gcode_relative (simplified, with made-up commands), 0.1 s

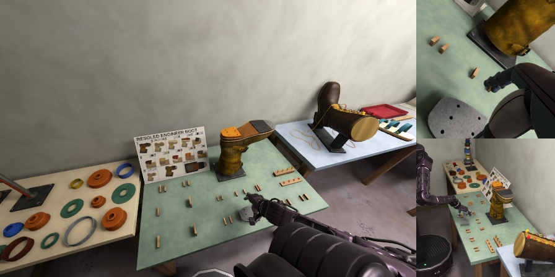R 267 -357 82, -1 0 -100, 95 -32 0, 81, tips 12 -10 103, 20 88 105, 5 89 106, -8 34 56, -17 33 50. Base. Camera 122 -45 753, 66 -38 -65, -50 -87 0

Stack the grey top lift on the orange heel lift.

G91 G1 X-0.8 Y-0.1 Z-6.2
